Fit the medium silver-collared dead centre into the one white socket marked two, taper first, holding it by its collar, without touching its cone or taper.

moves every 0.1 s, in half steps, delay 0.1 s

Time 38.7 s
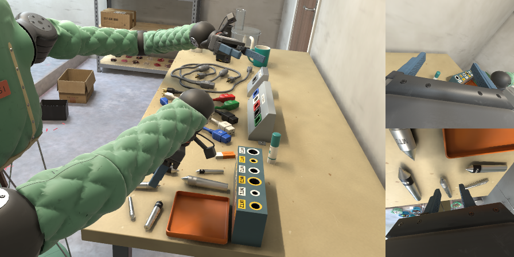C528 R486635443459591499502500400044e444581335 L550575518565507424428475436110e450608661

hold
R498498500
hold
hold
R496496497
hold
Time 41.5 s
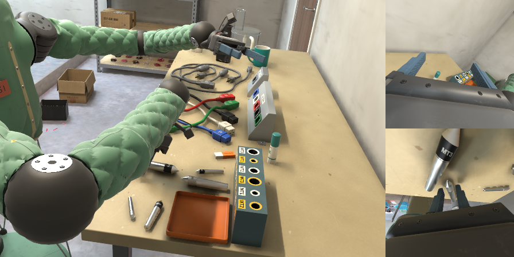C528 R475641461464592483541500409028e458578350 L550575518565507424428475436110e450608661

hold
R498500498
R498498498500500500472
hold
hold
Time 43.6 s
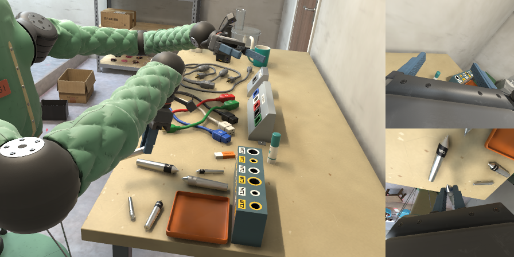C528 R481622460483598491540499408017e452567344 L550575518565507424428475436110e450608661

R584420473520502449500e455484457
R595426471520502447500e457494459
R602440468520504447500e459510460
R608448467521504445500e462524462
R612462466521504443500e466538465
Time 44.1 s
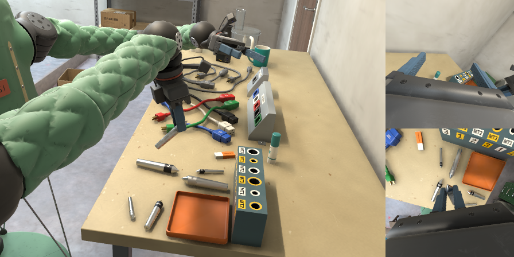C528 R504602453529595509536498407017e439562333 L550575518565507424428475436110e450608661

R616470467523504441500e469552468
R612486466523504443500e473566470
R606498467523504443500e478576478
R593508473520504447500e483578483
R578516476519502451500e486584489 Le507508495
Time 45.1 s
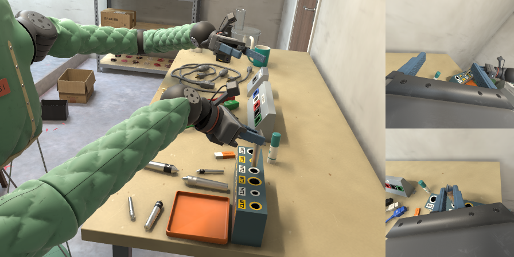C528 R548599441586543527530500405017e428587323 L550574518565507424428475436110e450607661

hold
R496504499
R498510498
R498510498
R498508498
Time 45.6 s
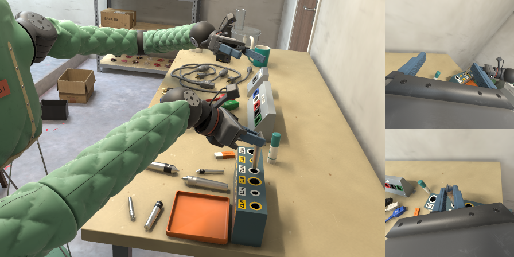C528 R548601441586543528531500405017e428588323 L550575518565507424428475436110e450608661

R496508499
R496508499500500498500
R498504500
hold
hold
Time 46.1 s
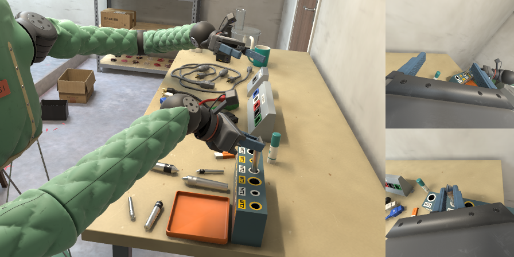C528 R548604441586542528531500405017e428591323 L550575518565507424428475436110e450608661

hold
R496508499
R496522497
R496538497e501524504
R498544498e501526504
R498546500e501530504
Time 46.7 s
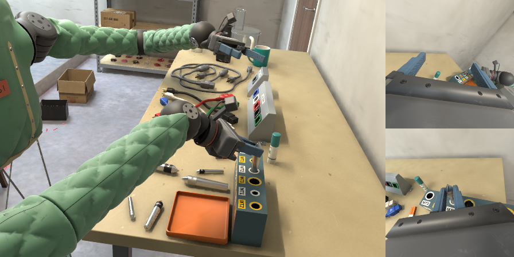C528 R548609441586542528531500405017e428593323 L550575518565507424428475436110e450608661

R498544500e503532507
R498532500e501526504
R498522500e503518505
R498514500e503514505
R498512500e505508505
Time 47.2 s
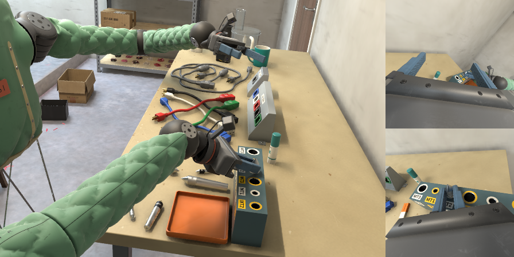C528 R548619441586542528530500405017e427599323 L550575518565507424428475436110e450608661

hold
hold
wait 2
R498506500
R498502500
R498498500
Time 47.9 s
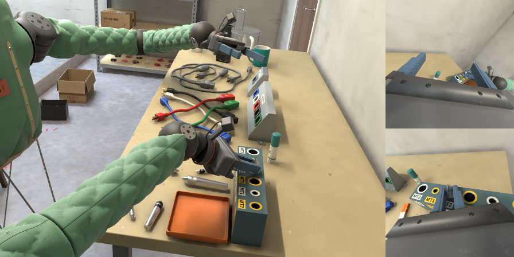C528 R548619441587541528531500405017e427599323 L550575518565507424428475436110e450608661

R498496500
hold
hold
hold
R498500500500500502519
hold
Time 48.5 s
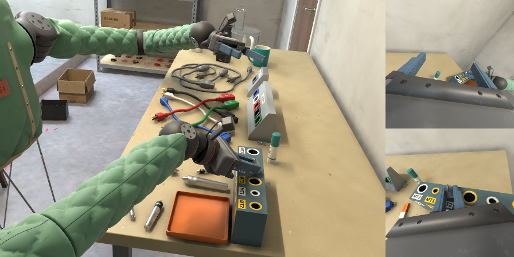C528 R548619441587542528531500405017e427599323 L550575518565507424428475436110e450608661

hold
hold
R494496499500500500514
R487490495
R477482492500500500515
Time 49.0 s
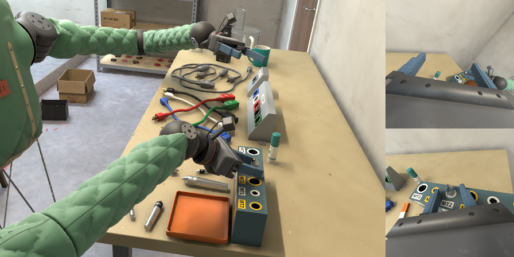C528 R548619441586542528531500405050e427599323 L550575518565507424428475436110e450608661

R466470487
R458460486500500500515
R450448484e473470479
R448440482500500500515e472464478
R448428482e470462478
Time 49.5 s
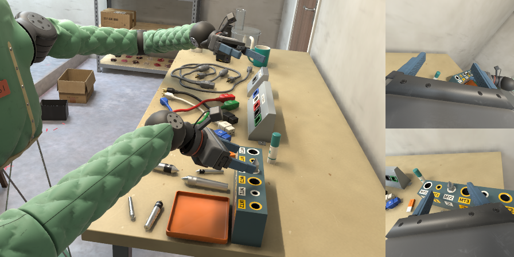C528 R539611438586542528531500405080e421595318 L550575518565507424428475436110e450608661

R452428485500500500515e473464481
R463440489e485470491
R475454491e491480494
R489474496e500490500
R494488497
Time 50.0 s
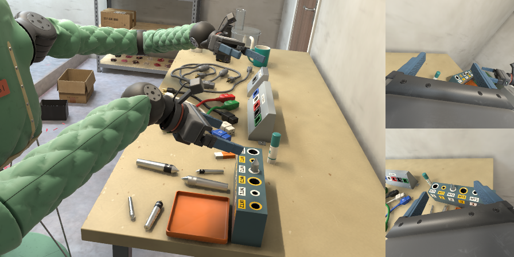C528 R529596435586542528531500405110e414586314 L550575518565507424428475436110e450608661

hold
hold
hold
hold
hold
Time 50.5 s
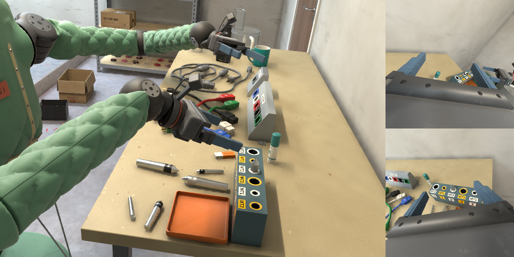C528 R528594435586542528531500405110e414585313 L550575518565507424427475436110e450609661

hold
hold
hold
hold
hold
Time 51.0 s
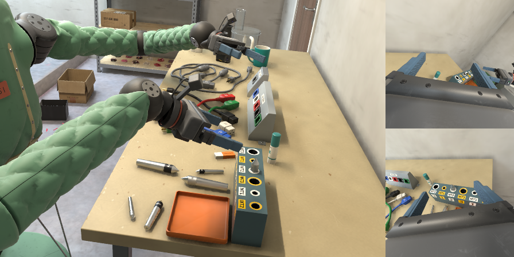C528 R528594435586542528531500405110e414585313 L550575518565507424428475436110e450609661

done
